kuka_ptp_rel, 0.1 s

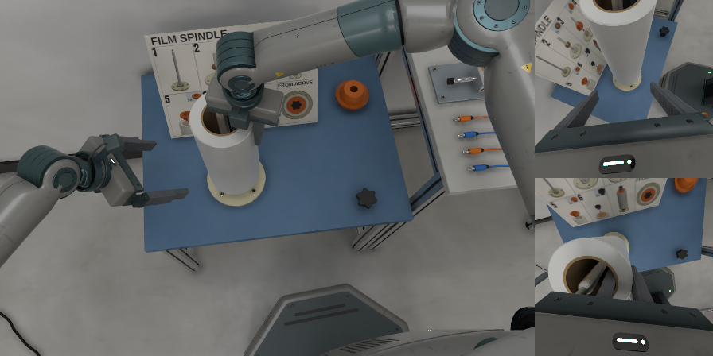R joints 107 -4 -110 85 -71 71 -72, 557 141 304, 0 0 -100, -42 -91 0, 28. L joints 78 78 -86 119 101 -53 -31, 530 326 275, 24 -52 -82, -91 -42 0, 121. Torso joints 656. Camera 180 165 1096, 33 -5 -94, -19 -98 -1

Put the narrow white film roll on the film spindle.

R: GRIP(10.0)
